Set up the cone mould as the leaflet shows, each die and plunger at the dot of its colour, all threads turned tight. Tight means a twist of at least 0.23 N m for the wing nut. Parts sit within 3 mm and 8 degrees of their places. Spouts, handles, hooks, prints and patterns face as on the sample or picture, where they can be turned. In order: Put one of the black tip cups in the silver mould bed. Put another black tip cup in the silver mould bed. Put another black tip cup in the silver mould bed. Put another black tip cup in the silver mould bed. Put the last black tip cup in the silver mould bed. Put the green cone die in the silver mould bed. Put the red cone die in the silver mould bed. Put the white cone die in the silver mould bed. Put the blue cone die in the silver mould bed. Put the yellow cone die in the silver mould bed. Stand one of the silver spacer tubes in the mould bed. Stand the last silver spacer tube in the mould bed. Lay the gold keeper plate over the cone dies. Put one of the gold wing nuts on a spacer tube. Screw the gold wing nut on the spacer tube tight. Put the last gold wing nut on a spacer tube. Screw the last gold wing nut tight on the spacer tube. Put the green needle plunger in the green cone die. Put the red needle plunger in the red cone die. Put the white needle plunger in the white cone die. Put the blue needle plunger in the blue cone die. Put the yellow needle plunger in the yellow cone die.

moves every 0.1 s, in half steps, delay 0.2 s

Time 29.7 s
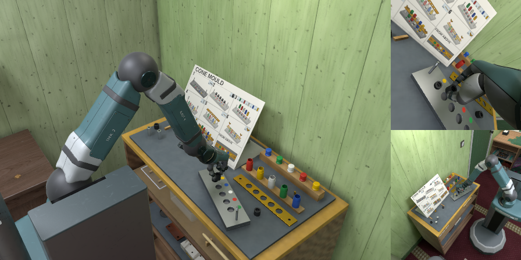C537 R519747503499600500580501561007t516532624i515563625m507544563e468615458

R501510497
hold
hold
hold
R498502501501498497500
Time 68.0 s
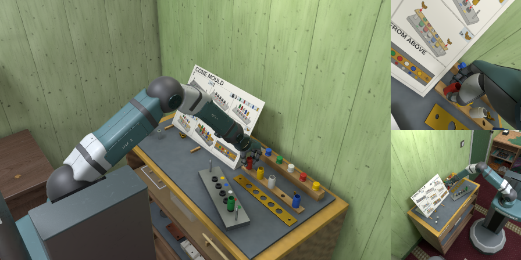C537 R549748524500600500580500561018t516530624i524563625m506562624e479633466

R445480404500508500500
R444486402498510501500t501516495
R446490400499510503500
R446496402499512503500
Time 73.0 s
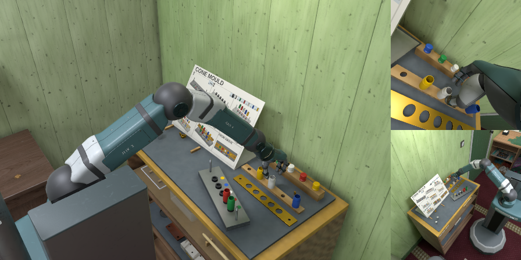C537 R569745505500600500588500547037t515521624i524572625m507572625e487636457

R500534500
R499528498i500496500m500496500
R500516500t500503500i500496500m500496500
Rt500503500i500496500m500496500
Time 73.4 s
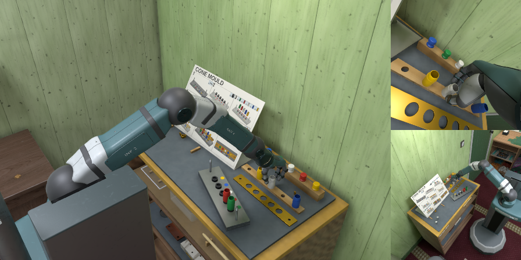C537 R569752505500600500588500547030t515525624i524569625m507569625e489640458

Ri500496500m500496500
Rt500503500i500496500m500496500
Rt500503500i500496500m500496500
R497496499t500499500i500495500m500498500
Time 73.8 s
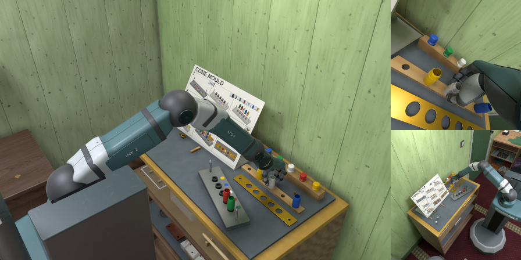C537 R569754505500600500588500547023t515527624i524565625m506565625e489641458

R493480498t500504499i499499499
R484464495t501511497i499497498m500496498
R452462488500498500500t501517495i498495498m499494497
R423466480500496500500t501515496
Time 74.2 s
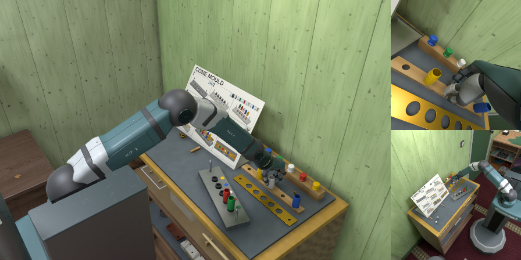C537 R568751505500600500588500547021t515527624i524563625m507563625e487637457

R405474477500496500500t501515496i499492498m500493497
R400480475501496502500t501516496i499491498m500492497
R397486473499494503500
R396490474498494501500t501516495
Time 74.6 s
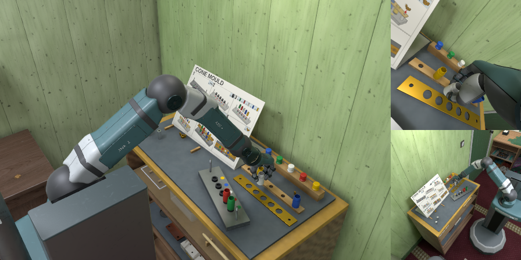C537 R553745500501600500587499549018t516530624i524563625m506563625e479623455

R398496475500494500500
R405502477501494502500
R426510483
R451514490499496503500
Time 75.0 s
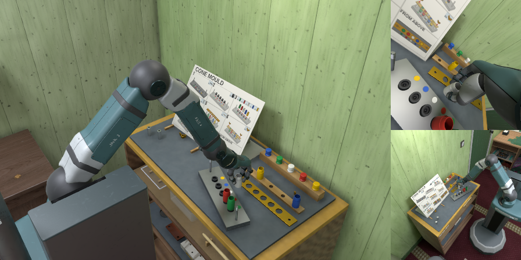C537 R534743495501600500585499552018t516530624i524563625m506563625e472616453

R475512495
hold
hold
hold
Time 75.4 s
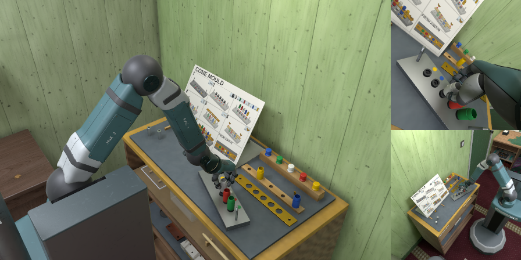C537 R523745493500600500584500554018t516530624i524563625m506563625e469613453

R500502500
R500506500503504501500
R499508498
R499510498
R500512500
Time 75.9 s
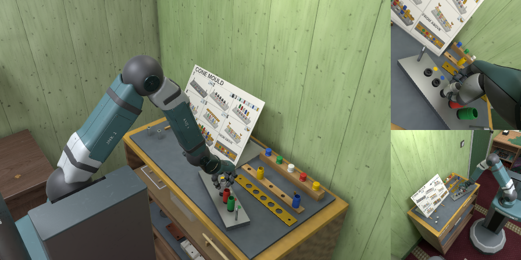C537 R523746493499600501585500553018t516530624i524563625m506563625e470614453

R500510500
Rt500515495i498491497
R500500500
hold
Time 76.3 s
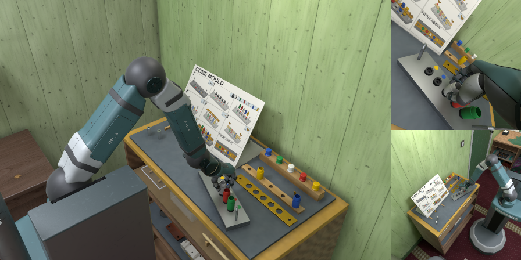C537 R523748492499600501585500553018t516530624i524563625m506563625e471615454

hold
hold
R500502500t500508498i499496499m500496499
Rt501500500i500500501m500499500
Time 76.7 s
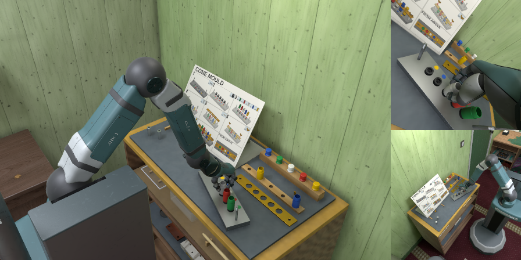C537 R523748493499600501585500553018t515530624i524563625m506563625e471615454

R500502500t500498500i500502500m500502500
Rt500496500i500504500m500504500
Rt500493500i500509499m500509500
R500500500t500493500m500509500
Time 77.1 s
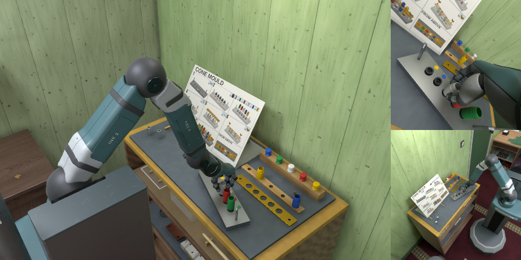C537 R523749493499600501585500553023t515527624i524565626m506565625e471615454

R500490500t500496500i500505500m500505500
R502476499m500502500
R508456498500502500500
R522446495502504499500
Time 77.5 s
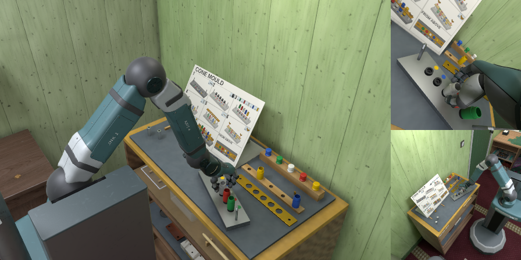C537 R523747493499600501585500553036t515521624i524573625m506572625e470614453

R555456489502512499500
R591476482503516501500
R611492478501520504500
R616498476503520501500
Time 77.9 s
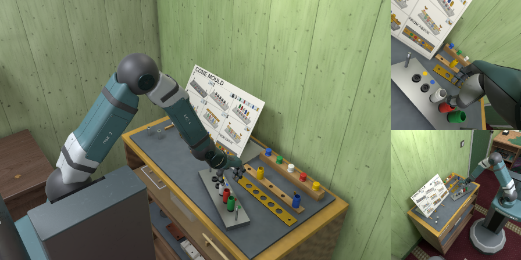C537 R533738491499600502588500547037t515521624i524573625m506573625e469612449

R614500475502518499500
R614504475502516499500
R616506474502516499500
R614510475504516499500
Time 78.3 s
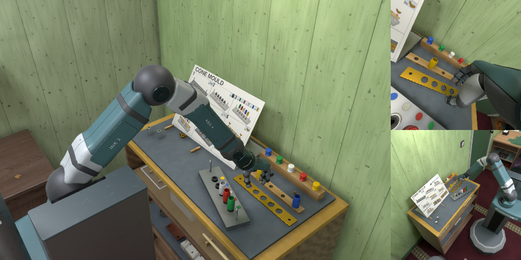C537 R557738487498600504594501535037t515521624i524573625m506573625e479619447

R612512476504516499500
R604516476504514499500
R582520481502510499500
R555522487502506499500
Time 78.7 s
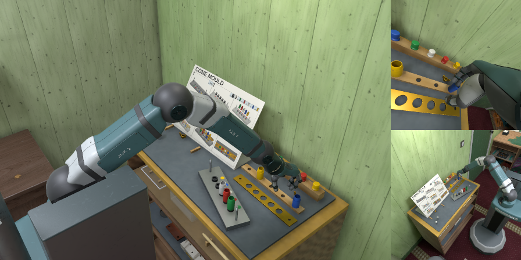C537 R580741482498600506597501525037t515521624i524573625m506573625e489632446

R527514494
R510506497
R501500497
hold
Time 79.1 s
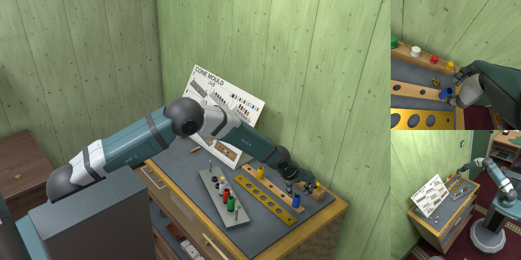C537 R587744481498600507598500522037t515521624i524573625m506573625e493639445

R500502500
R500512500
R500524500
R500534500
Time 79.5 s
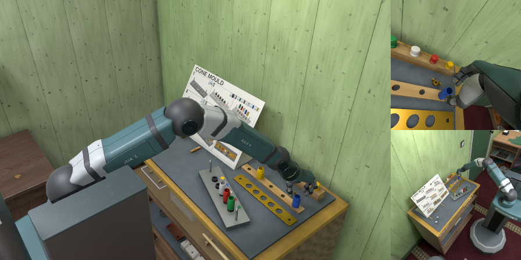C537 R587745481498600507598500522037t515521624i524573625m506573625e494639445

R500538500t500505500i500495500m500495500
R500534500
R499528498i500495500m500495500
R500516500t500503500i500494500m500495500
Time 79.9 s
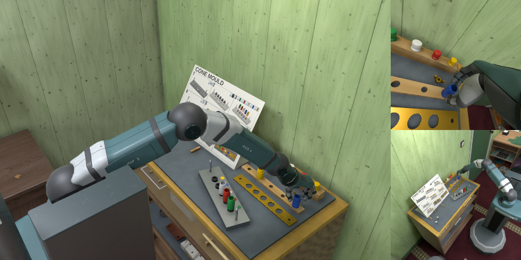C537 R587752481498600507598500522030t515524624i524569626m506569625e496644446

Rt500503500i500495500m500495500
Rt500503500i500494500m500495500
Rt500503500m500495500
Rt500499500i500499500m500498500
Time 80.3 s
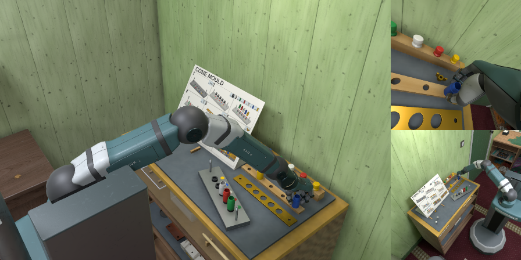C537 R587754481498600507598500522022t515527624i524564626m506564625e496645446

R497496499t501506499i499496499m500498499
R494480500t501514496i499493497m500495497
R485462505t502520494i499491496m500493496
R458450513500496500500t502518495i499491497m500493497
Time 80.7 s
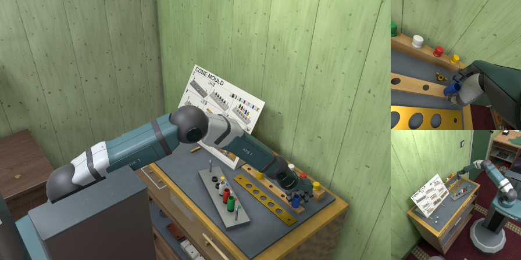C537 R587752481499600507598500522020t515528624i524562626m506562625e496644446

R431446521500492500500i498490497m500492497
R415450529500490500500
R407454531500490500500
R405460532501490502500
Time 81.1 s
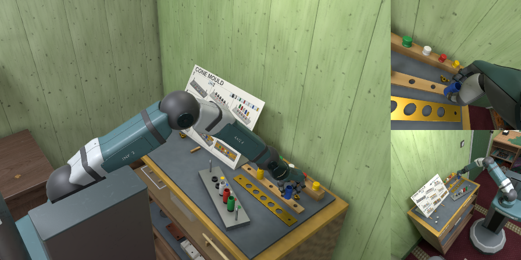C537 R575742484499600507597499526018t515529624i524562625m507562625e488630447

R404462534501488502500
R402468535499486503500
R400472535499486503500
R398480536501486502500
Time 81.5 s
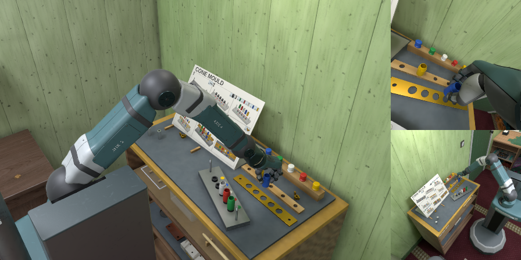C537 R555734490498600507594499534018t515529624i524562625m507562625e476617448

R398486536500484500500
R398500536500484500500
R400516535501484502500
R413542531501486502500
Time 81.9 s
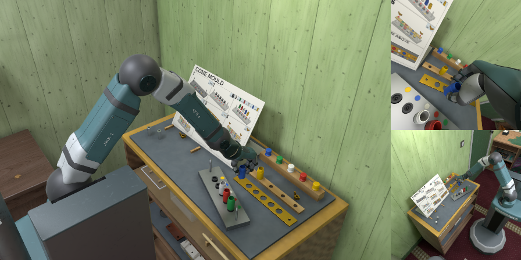C537 R535732497498600507590499544018t515529624i524562625m507562625e466609449

R432560525501488502500
R459562517499492503500
R480550510
R493528504500498500500
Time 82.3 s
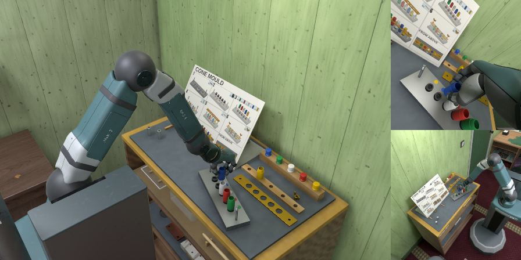C537 R521740501496600506586500551018t515529624i524562625m507562625e465611454

hold
hold
hold
R500502500497498499500
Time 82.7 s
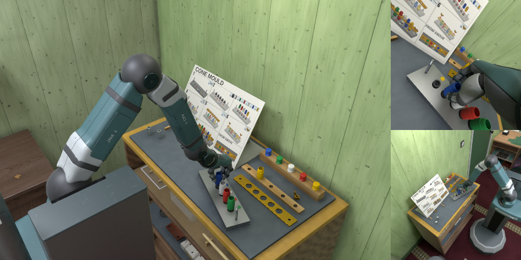C537 R520745502496600506585500552018t515529624i524562625m507562625e468614457

R501506502495492497500
R501508502494490495500
R501510502
R500512500
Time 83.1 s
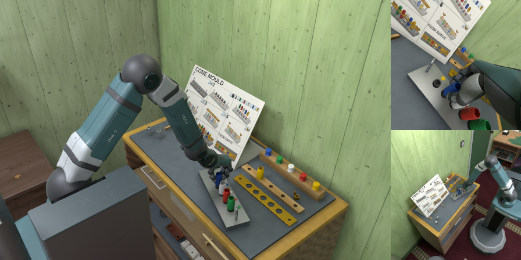C537 R520746502498600503583500556018t515529624i524562625m507562625e468615458

R500510500
hold
hold
hold
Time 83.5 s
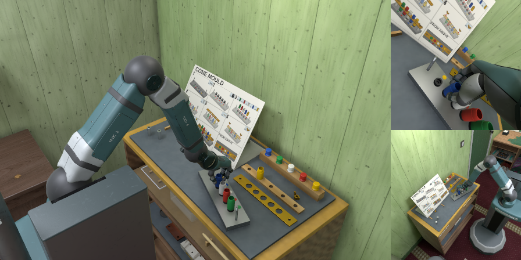C537 R520748502498600503583500556018t515529624i524562625m507562625e469616458

R500502500t501510498i499495499m500496499
R500504500t500501500i500499500m500499500
Rt500498500i500502500m500502500
Rt500496500i500504500m500504500
Rt500492500i500510500m500510500
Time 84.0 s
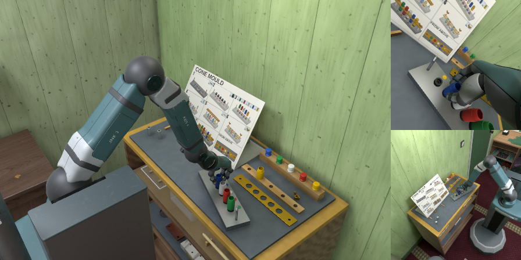C537 R520749502498600503583500556020t515527624i524563626m507563625e469617458

Ri500510500m500510500
R500490500t500497500i500506500m500506500
R500478500t500499500
R500460500
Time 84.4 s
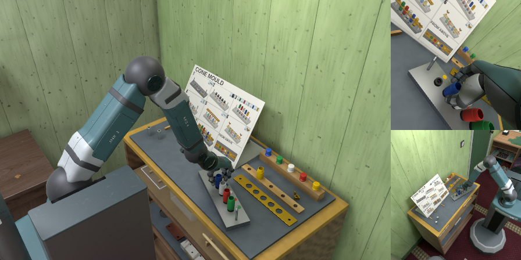C537 R520748502498600503583500556037t515520624i524573626m507573625e469616458

R505448503
R535452512498500501500
R568466525497502499500
R590482533
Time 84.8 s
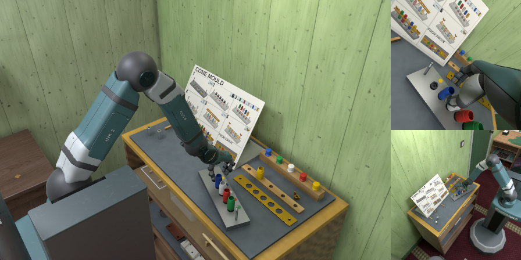C537 R522739503498600503583500556037t515520624i524573626m507573625e465611455

R594492533497502499500
R596500533
R596506533499502498500
R594516533499502498500
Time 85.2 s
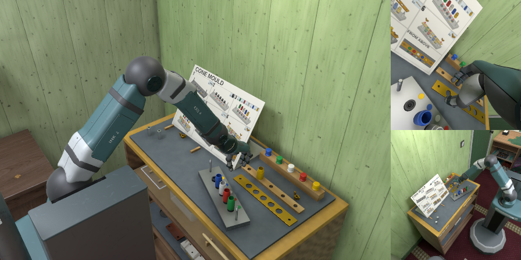C537 R541737510499600501583501555037t515520624i524573626m507573625e472618457

R585522530
R561528521499500498500
R537528511
R516520505
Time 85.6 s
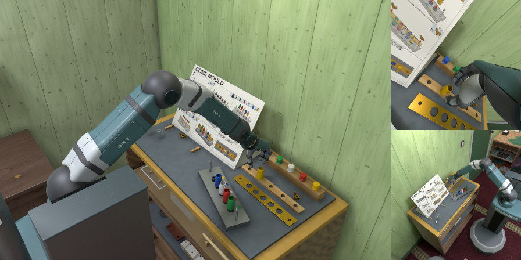C537 R558741516499600500584501554037t515520624i524573626m507573625e481630461

hold
hold
hold
hold
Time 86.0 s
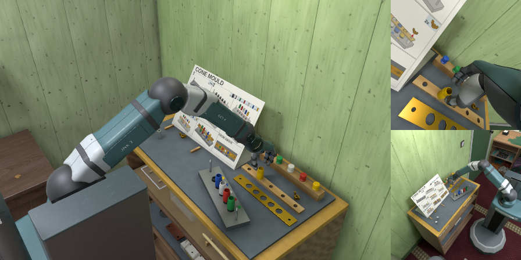C537 R560744517500600500584500554037t515520624i524573626m507573625e482633462

R500512500
R500526500
R500536500
R499538498t500506500i500494500m500495500
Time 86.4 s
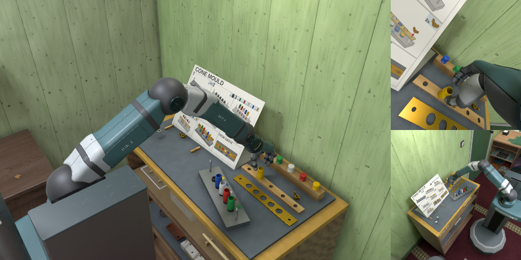C537 R560746517500600500584500554037t515520624i524573626m507573625e483635462

R499534498
R499528498i500494500m500495500
R500516500t500504500i500494500m500495500
Rt500504500i500494500m500495500
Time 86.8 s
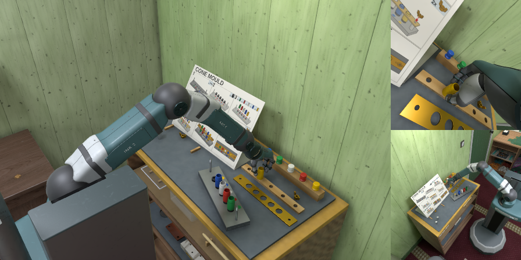C537 R560753517500600500584500554027t515526624i524567626m507568625e485639463

Rt500504500i500494500m500495500
Rt500499500i500499500m500495500
Rt500504499i499497499m500498499
R497498499t501512497i499494498m499496498
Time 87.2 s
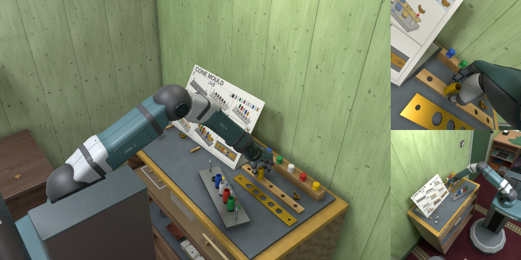C537 R560754517500600500584500554021t515527625i524563626m507563626e485640464

R494482500t501515496i499493497m499496497
R485464498500498500500i499493498
R458456494500496500500i498492498m500494498
R428460491500494500500t502513497
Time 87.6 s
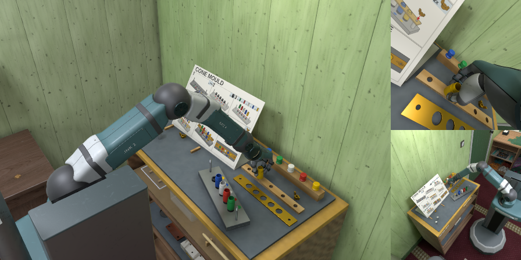C537 R559750517500600500584500555018t514529624i524562625m506563625e484636463

R408468489500492500500i498491497
R402476489500492500500t503515496i499490497m500493498
R400482489500492500500t503517495m500492497
R398488490499490503500t503519494i498490497
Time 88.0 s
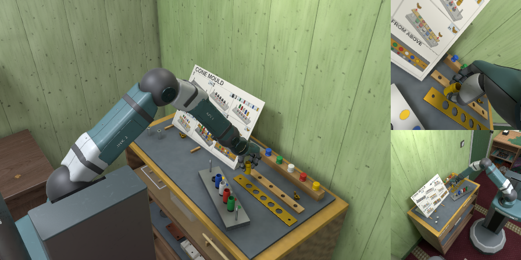C537 R542744514501600500581499559018t514529624i524562626m506563625e475624461

R398496490499490503500
R407504491498490501500
R431516494500492500500
R457522497
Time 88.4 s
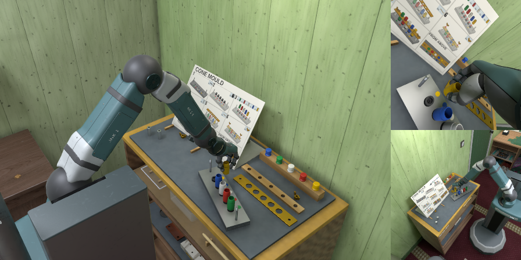C537 R522742512500600500577500564018t515529624i524562626m507562625e466615460

R479518500499498503500
hold
hold
hold
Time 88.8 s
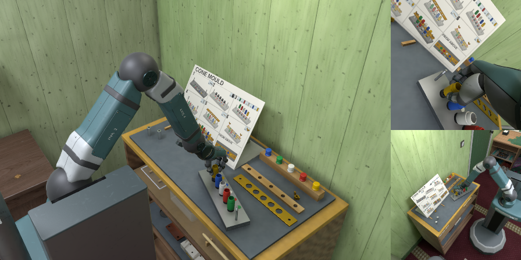C537 R516746511500600500575500566018t515529624i524562626m507562625e466616461

R500502500
R500506500503504501500
R500508500
R500510500501502502500
R500512500
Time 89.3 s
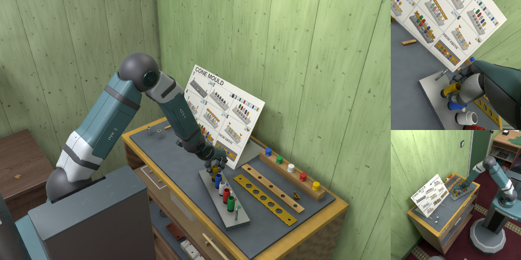C537 R516746511499600501576500565018t515529624i524562626m507562625e466616462

R500510500
hold
hold
hold
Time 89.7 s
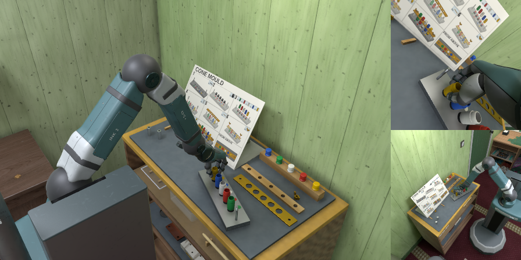C537 R516748511499600500576501565018t515529624i524562626m507562625e467617463

R500502500t502509498i499495499m500496499
Rt500501500i500499500m500499500
R500502500t500498500i500502500m500502500
Rt500496500i500504500m500504500
Rt500492499i500511499m500510499
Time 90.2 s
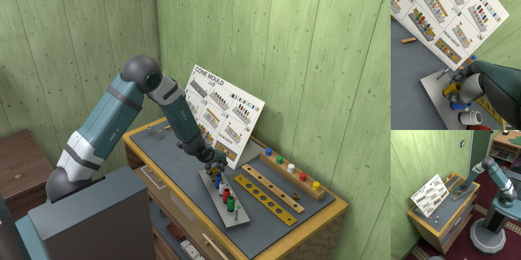C537 R516748511499600501576501565020t515528624i524563626m507563626e467618463

R500500500t500492500m500510500
R500490500t500496500i500506499m500506500
R500476500t501502500i500499500m499500500
R499456503t501508500i499495500m500496500
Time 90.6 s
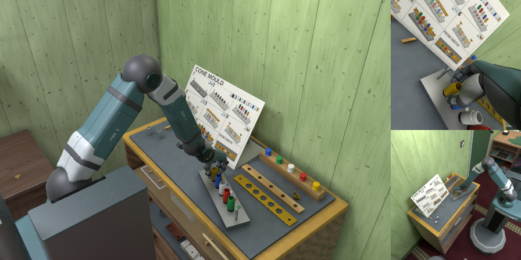C537 R516749511499600500576501565037t514520624i524572625m507573625e467617462

R494442508500498500500t501504500i500496500m500496500
R470448532500490500500t500504500i500499500m500498500
R446462557500484500500t501509498i500496499m500495499
R431480576500478500500t500502500i500499500m500499500
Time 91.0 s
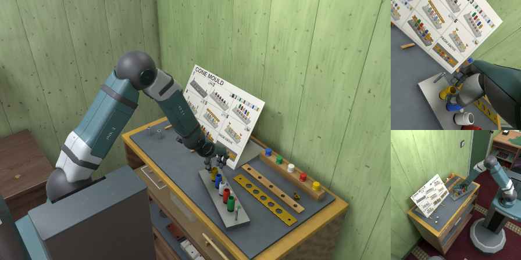C537 R516739512499600501576500566029t515526624i524569625m506570625e461611459

R427490581500476500500t500497500
R423498583500476500500i500502501
R424500585500476500500
R422504585500476500500
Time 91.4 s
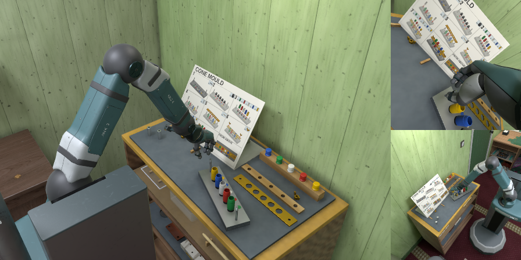C537 R502735527499600500564501576026t515527624i524568625m506568625e454610465

R422506585500478500500
R423508583502478499500
R423510583502478499500
R421510583500478500500
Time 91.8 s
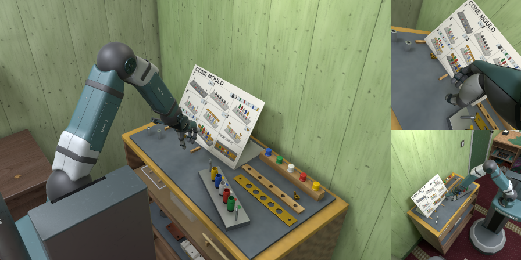C537 R487736544499600500551501586029t515525624i524569626m506568625e449614472

R421512583500480500500
R423514583502480499500
R425514582502482499500
R424516580500482500500
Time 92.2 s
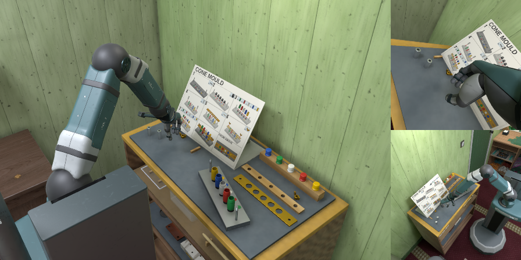C537 R471739560500600499537501593029t515525624i524569626m506568625e443619481

R424518580500482500500
R424520578502484499500
R431522574502486499500
R446522557502488499500
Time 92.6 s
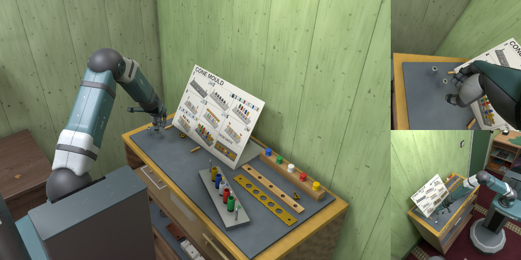C537 R456742577500600499525501597029t515525624i524569626m506568625e437627490

R462520539
R479512519
R492504507500500500500
R498500501
